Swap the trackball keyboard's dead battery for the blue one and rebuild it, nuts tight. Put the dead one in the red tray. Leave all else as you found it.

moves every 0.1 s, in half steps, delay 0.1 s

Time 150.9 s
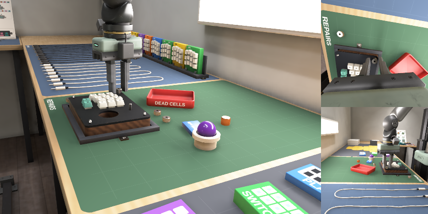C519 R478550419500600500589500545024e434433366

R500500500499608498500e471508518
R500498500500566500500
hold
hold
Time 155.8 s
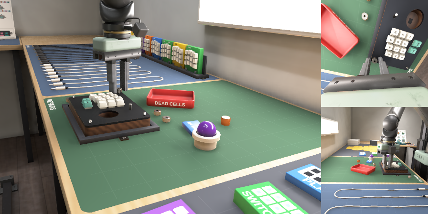C519 R479550419500600500417500445024e463436349

R500500500500616500500
R499500498500616500500
R500500500500616500500e470490517
R500500500500614500500
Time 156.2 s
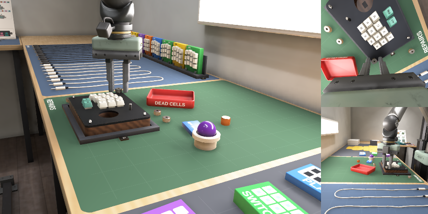C519 R478550419500600500405500530024e455433353

R502500499500616500500
R498500501500616500500
R500500500500616500500
R500500500500616500500
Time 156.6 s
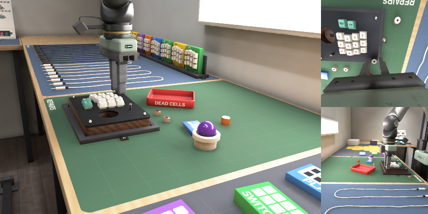C519 R479550419500600500465500593024e447432358

R499500498500616500500e470498517
R499500498500616500500
R500500500500616500500
R498500501500616500500
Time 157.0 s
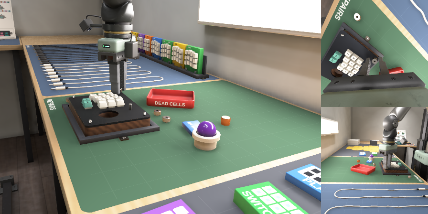C519 R478550419500600500551500586024e440432363

R500502500500616500500
R502502499500614500500e471506518
R500500500499614498500
R500498500499608498500
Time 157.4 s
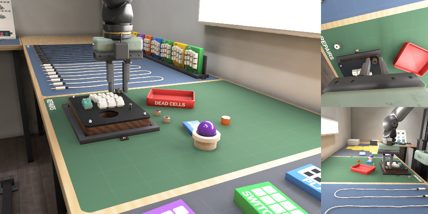C519 R479550419500600500599500514024e432433367

R498500501500566500500
R502502499500522500500
hold
hold
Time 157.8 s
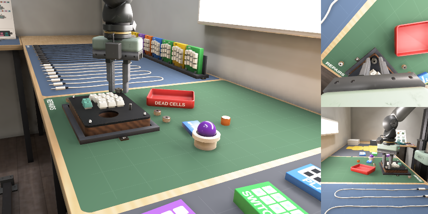C519 R479550419500600500599500483024e429434369

R499500498500448500476
R500500500500398500500e535490476
R500498500500386500500
R498498501500384500500
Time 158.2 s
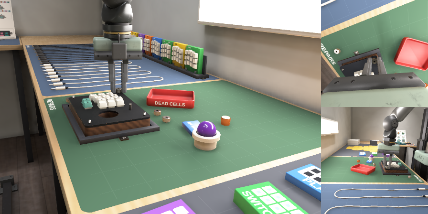C519 R479550419500600500590500543015e435433365

R498498501500384500500
R500498500500384500500
R500498500500384500500
R500498500500384500500e540500478
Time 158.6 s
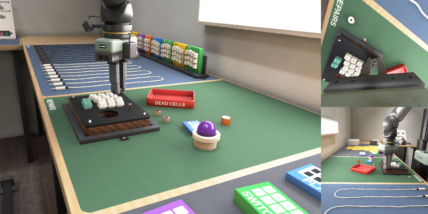C519 R478550419501600500523500597015e442432361

R500498500498384501500
R500498500498384501500
R500498500500384500500
R500498500500384500500
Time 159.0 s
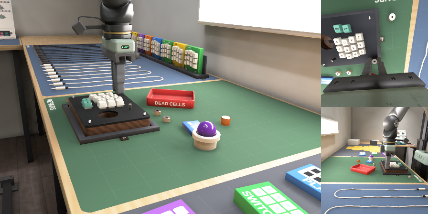C519 R478550419500600500438500578015e450432356

R500498500498384501500e538508479
R500498500498384501500
R500498500500384500500
R500498500500384500500
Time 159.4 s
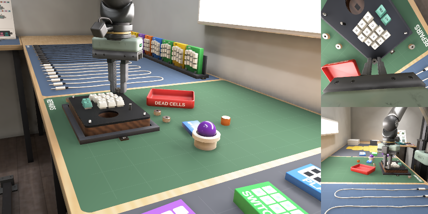C519 R478550419500600500400500500015e458434352

R501498502500384500500e537514480
R501496502500384500500
R500496500500386500500
R500498500500386500500e536518478
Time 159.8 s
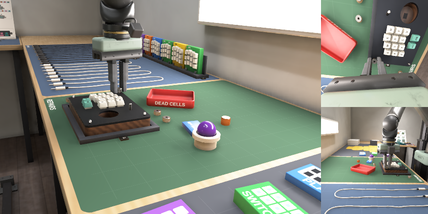C519 R478550419500600500438500422015e465437347

R500498500500384500500
R501498502500384500500
R501498502500384500500e537524480
R501498502500384500500
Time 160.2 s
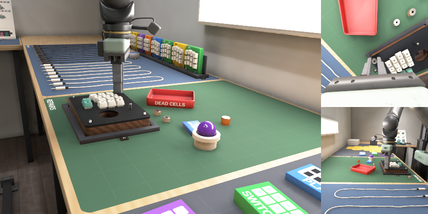C519 R478550419500600500522500403015e474442343

R501498502500384500500
R501498502500392500500e531526482
R501498502500434500500
R501498502500478500500
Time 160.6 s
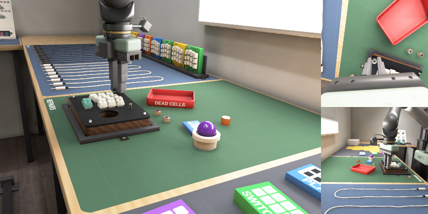C519 R478550419500600500582500442015e480447340

hold
hold
R500500500500500500500
hold
hold
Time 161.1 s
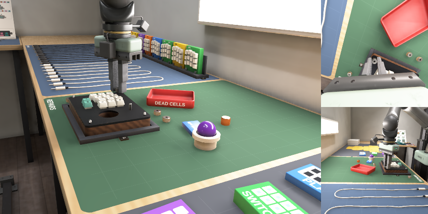C519 R478550419500600500583500445015e480448340

hold
R500500500500500500500
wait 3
R500498500500510500510
R501498502502552499509
R499498503502596499500
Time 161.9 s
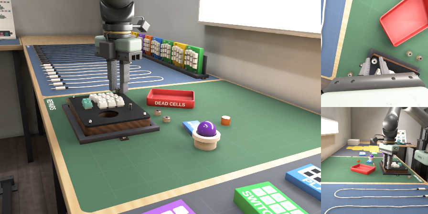C519 R479550419500600500572500431024e478446340

R498498501500614500500
R500498500500616500500e470476517
R500500500501616502500
R500500500501616502500
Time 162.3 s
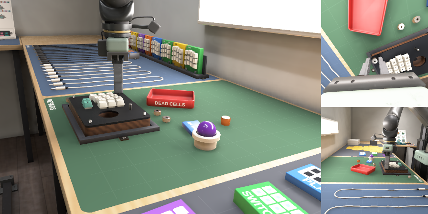C519 R479550419500600500492500400024e471440344

R500500500500616500500
R499500498500616500500
R500500500500614500500
R500500500500616500500e469488518
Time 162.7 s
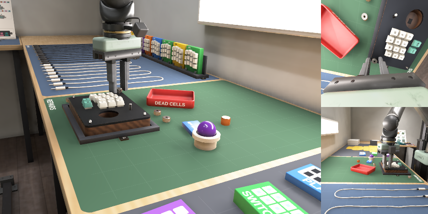C519 R479550419500600500417500444024e462436349

R500500500500616500500
R499500498500616500500
R498500501500616500500
R500500500501616502500
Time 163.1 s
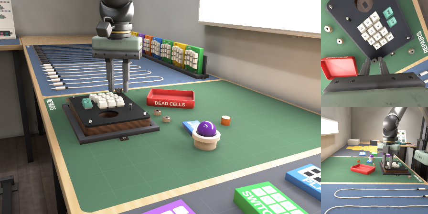C519 R478550419500600500405500531024e455433354

R500500500500616500500e470494517
R499500498500616500500
R500500500500616500500
R500500500500616500500
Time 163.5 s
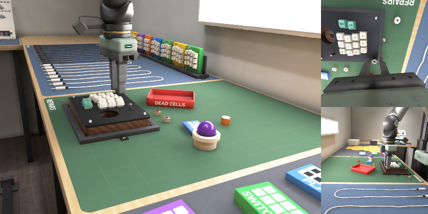C519 R478550419500600500465500594024e447432358

R500500500500614500500
R500500500500616500500
R500500500500616500500e471500518
R499502498500616500500
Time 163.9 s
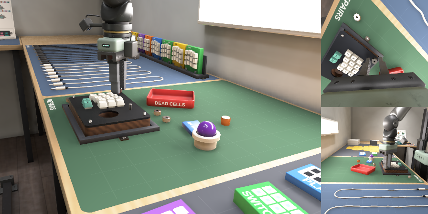C519 R478550419500600500551500586024e440432362

R501502497500616500500
R500500500500616500500
R500500500500616500500
R500500500500606500500e470508517
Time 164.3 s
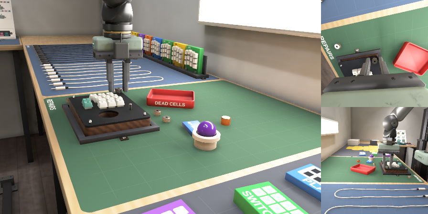C519 R479550419500600500599500513024e432433367

R500500500499566498500
hold
R500500500500502500500
hold
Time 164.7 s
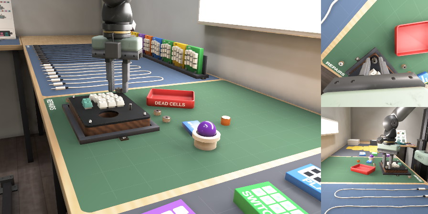C519 R479550419500600500599500484024e430434369

R500500500500492500476
R500500500500450500500
R500500500500406500500
R498500501500386500500e537490477
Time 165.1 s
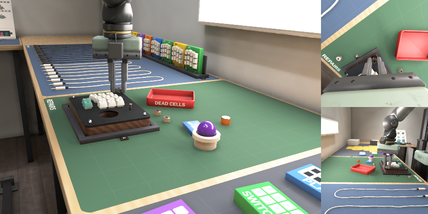C519 R479550419500600500598500521015e432433367

R498500501500382500500
R498500501500384500500
R498500501500384500500
R498500501500384500500
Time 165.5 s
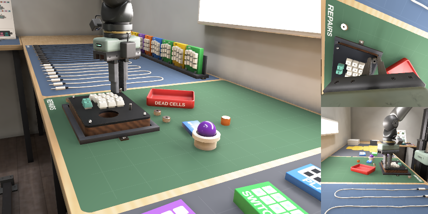C519 R479550419501600500544500590015e440432362

R498500501498384501500
R498500501498384501500e539502476
R498500501500384500500
R497500499498384501500
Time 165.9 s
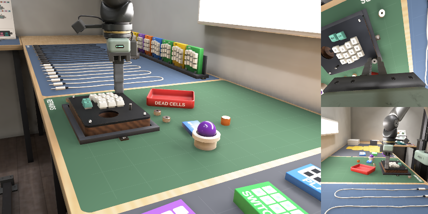C519 R479550419501600500457500590015e448432357

R497500499498384501500
R497498499498384501500
R497498499498384501500
R500498500500384500500e540510478
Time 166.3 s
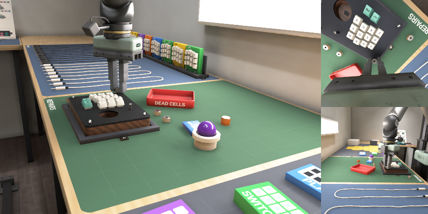C519 R478550419500600500403500522015e455433353

R500498500500384500500
R500498500500384500500
R500498500500384500500
R500498500499384498500e537518480
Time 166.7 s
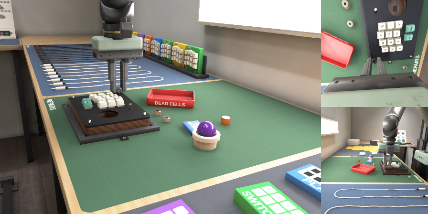C519 R478550419500600500422500438015e464436348

R500498500499384498500
R501498502500384500500
R501498502500384500500
R501498502500384500500
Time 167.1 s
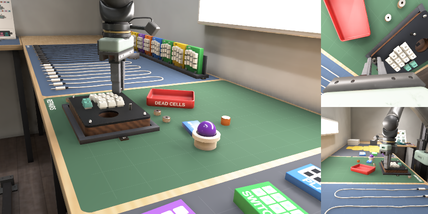C519 R478550419500600500501500400015e472441344

R501498502500384500500e537526480
R501498502500386500500
R501498502500394500500
R501498502502434499500
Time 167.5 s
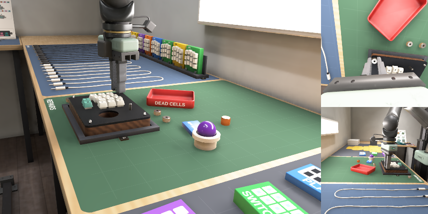C519 R478550419500600500576500436015e479446340

R502498503502478499500
R502498503500496500500
hold
hold
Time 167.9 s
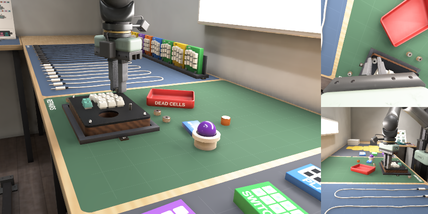C519 R478550419499600500583500444015e480447340

R500500500500500500500
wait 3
R501500502500552500510
R501498502502602499509
R499498503500616500500
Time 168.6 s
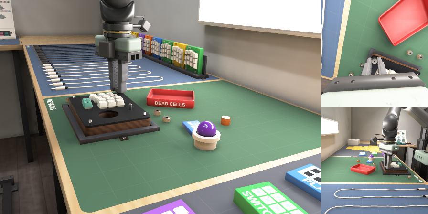C519 R479550419500600500565500424025e476444342

R500500500500616500500e469476518
R500500500500616500500
R499500498500616500500
R500500500500616500500
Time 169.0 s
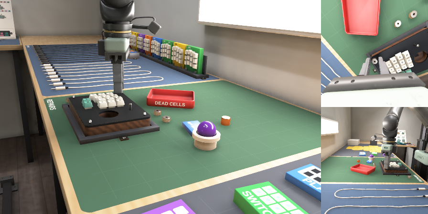C519 R478550419500600500481500402024e468438346

R500500500500616500500
R500500500500616500500e469486518
R500500500500616500500
R499500498500616500500
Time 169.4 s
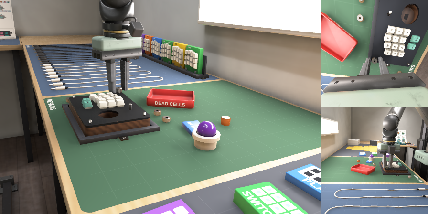C519 R479550419500600500411500454024e461435350

R498500501500616500500
R500500500501616502500
R502500499500616500500e470492517
R500500500500616500500
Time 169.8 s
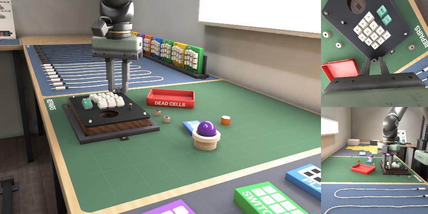C519 R479550419500600500409500541024e453433355

R500500500500616500500
R499500498500616500500
R500500500500616500500
R500500500500614500500
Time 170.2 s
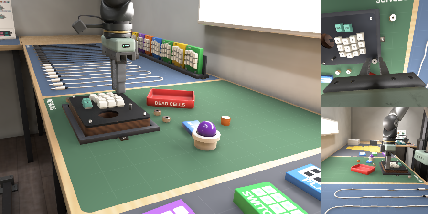C519 R478550419500600500476500597024e445432360

R500500500500614500500e471500518
R499500498500616500500
R499502498500616500500
R498502501500616500500
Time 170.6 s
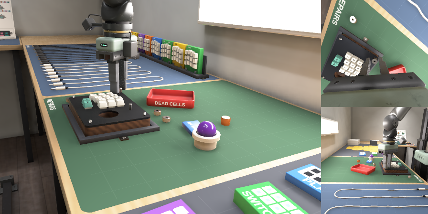C519 R479550419500600500560500580024e437432364

R500500500500616500500e470506519
R502500499500616500500
R502500499500608500500
R500500500499566498500
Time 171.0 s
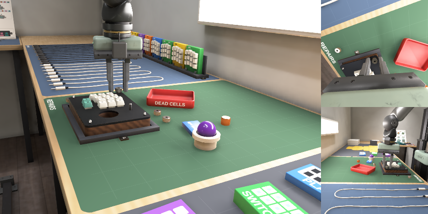C519 R479550419500600500600500503024e430434368

hold
R500500500500502500500
hold
R500500500500492500476
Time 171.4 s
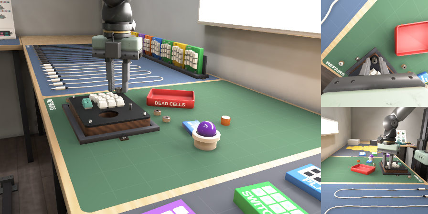C519 R479550419500600500599500484024e429434369

R500500500500450500500
R500500500500404500500
R498500501500386500500e537492477
R498500501500384500500
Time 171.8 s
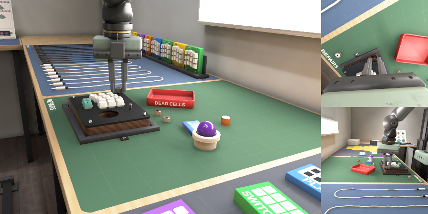C519 R479550419500600500595500533015e434432366

R498500501500384500500
R498500501500384500500
R498500501500384500500
R498500501500384500500e537500477
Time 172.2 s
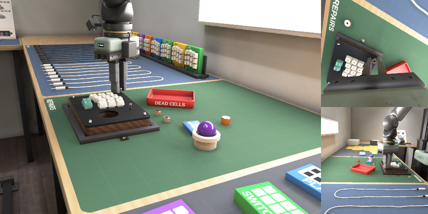C519 R479550419501600500534500594015e441432361

R498500501498384501500
R498500501498384501500
R497500499500384500500
R497500499500384500500
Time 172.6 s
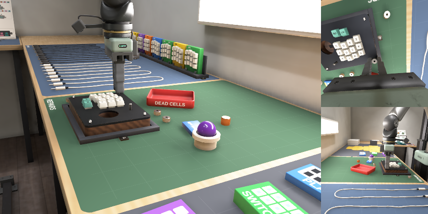C519 R479550419500600500447500585015e449432357

R497500499498384501500e540508478
R497500499498384501500
R500500500498384501500
R500500500498384501500
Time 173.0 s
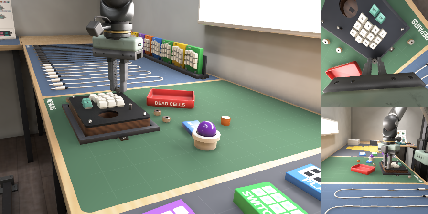C519 R479550419500600500401500511015e457434352

R500500500500384500500
R500500500500384500500e537514477
R500500500500384500500
R500500500500384500500
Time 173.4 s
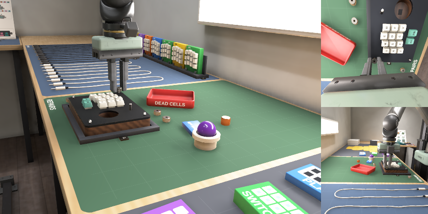C519 R478550419500600500430500429015e465437348

R500500500500386500500
R500500500500386500500e538522479
R501500502500384500500
R501500502502384499500
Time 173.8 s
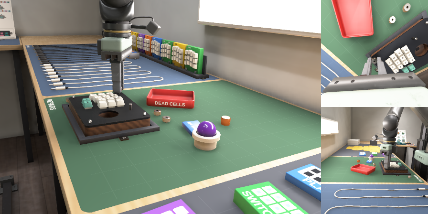C519 R478550419500600499511499401015e473442343

R501500502502384499500
R501498502500392500500e531528482
R501496502500434500500
R501492502
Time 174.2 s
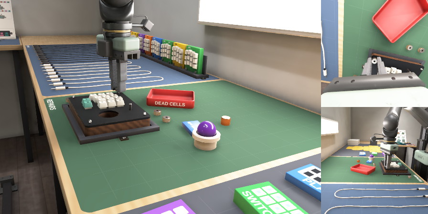C519 R478550419500600499580500440015e479447340

R501494502502498499500
R500498500500500500500
hold
hold
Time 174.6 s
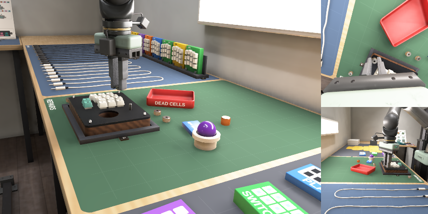C519 R479549419500600500583500444015e479446340

R500492500500534500500
R501484502500566500500
R498484513500576500500
R497490527500576500500
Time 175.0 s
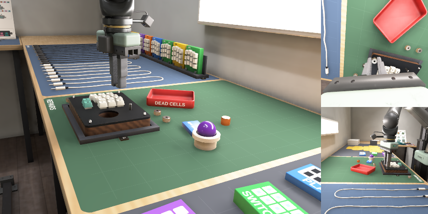C519 R479546419500600500560500420015e475443342

R494498547500576500500e479506541
R493504561500576500500
R495520553500576500500
R494534535502576499500
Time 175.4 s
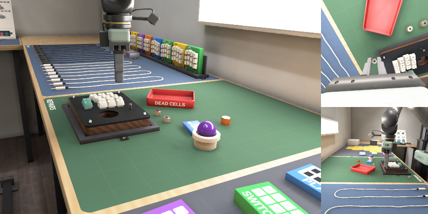C519 R477547430500600499505500400015e470445352

R497540520502576499500
R499542507500576500500
R500532500500576500500
R499520498500576500500e487500514
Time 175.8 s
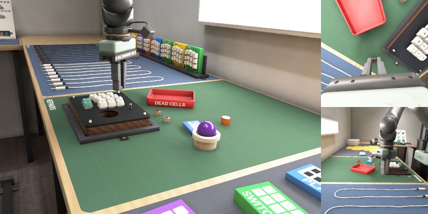C519 R477555434500600500448500414015e466447359

R500512500500576500500
R500508500500570500500
R498502501500544500500
R500500500
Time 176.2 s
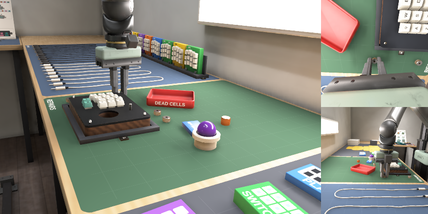C519 R477558434500600500412500453015e462447362

hold
hold
R500500500500500500540
R500500500500500500540
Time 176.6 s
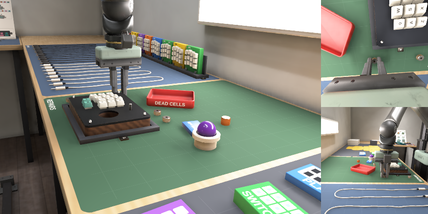C519 R477558434500600500410500455024e462447362

R500500500500500500540
R500500500500500500533
hold
hold
